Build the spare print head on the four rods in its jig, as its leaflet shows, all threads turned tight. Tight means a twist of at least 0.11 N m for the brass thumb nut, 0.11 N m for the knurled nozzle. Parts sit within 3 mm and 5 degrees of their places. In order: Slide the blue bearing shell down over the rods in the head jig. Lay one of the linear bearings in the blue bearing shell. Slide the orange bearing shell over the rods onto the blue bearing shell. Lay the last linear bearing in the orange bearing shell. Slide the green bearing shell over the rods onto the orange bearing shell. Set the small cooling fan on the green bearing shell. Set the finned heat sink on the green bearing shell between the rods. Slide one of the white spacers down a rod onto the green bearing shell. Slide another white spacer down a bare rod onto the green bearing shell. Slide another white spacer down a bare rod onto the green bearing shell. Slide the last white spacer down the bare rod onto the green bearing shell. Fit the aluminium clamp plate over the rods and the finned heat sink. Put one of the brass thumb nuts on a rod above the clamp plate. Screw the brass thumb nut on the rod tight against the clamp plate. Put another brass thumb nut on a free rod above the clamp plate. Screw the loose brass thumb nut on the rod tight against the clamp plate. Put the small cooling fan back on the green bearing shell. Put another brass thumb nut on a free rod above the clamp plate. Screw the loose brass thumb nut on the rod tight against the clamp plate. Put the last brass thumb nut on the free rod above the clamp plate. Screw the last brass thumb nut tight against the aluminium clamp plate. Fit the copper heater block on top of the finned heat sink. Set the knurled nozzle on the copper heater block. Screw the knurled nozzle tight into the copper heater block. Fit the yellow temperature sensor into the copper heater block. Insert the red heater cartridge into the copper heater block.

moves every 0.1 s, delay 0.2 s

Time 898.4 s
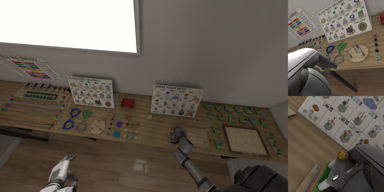C557 R565723299501600500512499599054t515515624i524584626m505583626r486582622l465579609e587641205 L404667246500600500546500411096t515512623i526395624m505394625r484394622l460398603e447643154 E472558

Rt500501500i500501500m500501500r500501500l500502500
Rt500499500i500502500m500502500r500503500l499503500
Rt500494500i501506500m500506500r499506500l499505500
Rt500488500i501509500m500508500r499508500l498508499
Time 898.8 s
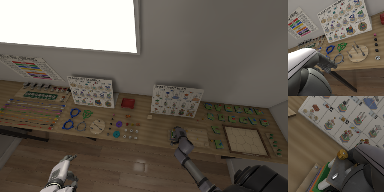C557 R565723300501600500512500599057t516513624i524585626m505585626r486584622l465581609e587641205 L404667246500600500546500411096t515512623i526395624m505394625r484394622l460398603e447643154 E472558

Rt500489500i501510500m500508500r499509500l498508499
Ri501506500m500504500r500505500
Ri500501500m500500499r500501500
Rr500498500
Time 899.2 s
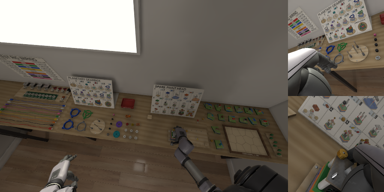C557 R565723300500600500512500599078t515502624i525596626m505594626r485593622l463591608e587641205 L404667246500600500546500411096t515512623i526395624m505394625r484394622l460398603e447643154 E472558

Ri500498500m500498500
Rt500501500i500498499m500499500r500499500
Ri500497499
Ri500498500
R500499500
R500491500
R500479500
R500468500
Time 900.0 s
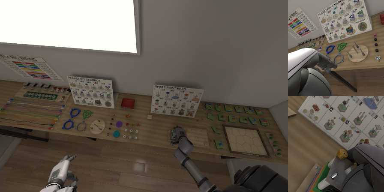C557 R565722300500600500512500599076t515501624i525593626m505592625r485592622l463591608e587641205 L404667246500600500546500411096t515512623i526395624m505394625r484394622l460398603e447643154 E472558

R500461500
R500460500
R500465500
R500473500499500500500
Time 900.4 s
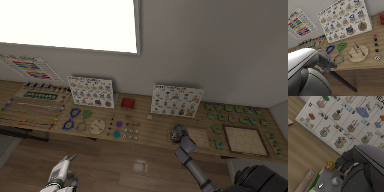C557 R565710299500600500512500599076t515501624i525593626m505592625r485592622l463591608e590638202 L404667246500600500546500411096t515512623i526395624m505394625r484394622l460398603e447643154 E472558

R500481500
R500489500
hold
hold
